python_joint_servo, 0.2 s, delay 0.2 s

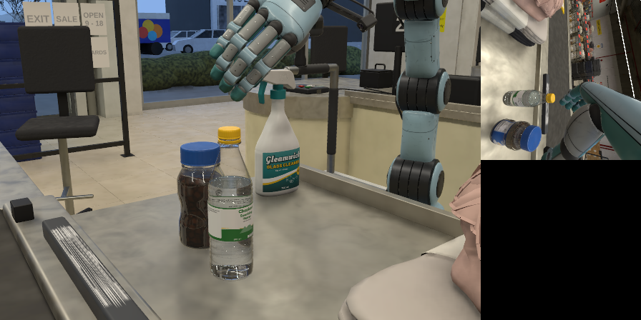R joints 69 1 11 80 -23 41 -25, 421 -671 270, -48 -43 -77, 68 -74 -1, 102, tips 18 -5 148, 25 116 149, 5 115 149, -15 117 145, -33 116 126. Camera 1009 -1073 340, -81 53 -26, 55 83 -1
arm.servo_j([1.206, 0.010, 0.190, 1.392, -0.405, 0.712, -0.432])
arm.gripper.move(0.102)
arm.move_thumb(0.018, -0.005, 0.148)
arm.move_index(0.025, 0.116, 0.149)
arm.move_middle(0.005, 0.115, 0.149)
arm.move_ring(-0.015, 0.117, 0.145)
arm.move_little(-0.033, 0.116, 0.126)

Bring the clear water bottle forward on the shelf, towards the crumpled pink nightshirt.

arm.servo_j([1.091, 0.226, 0.187, 1.171, -0.730, 0.883, -0.033])
arm.move_thumb(0.018, -0.004, 0.148)
arm.move_little(-0.034, 0.117, 0.126)
